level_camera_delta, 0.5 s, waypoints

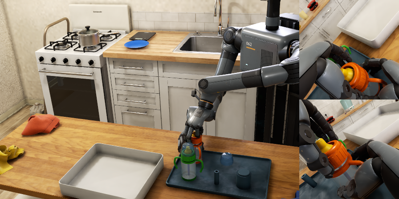R 130 959 1460, 35 42 -84, -92 -1 -39, 52, tips 16 12 123, 27 80 125, 6 81 125, -15 77 121. L 132 893 1453, 0 100 1, 65 -1 76, 68, tips 17 -4 124, 27 -89 125, 6 -89 125, -13 -40 64. Base. Camera 1021, -3 43 90, 100 7 0

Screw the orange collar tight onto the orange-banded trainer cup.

R500500500500500500485t502534492i500481497m500489498r499496500 L500499499499377499500t499500500i500499500m500500500r500500503 B500500500
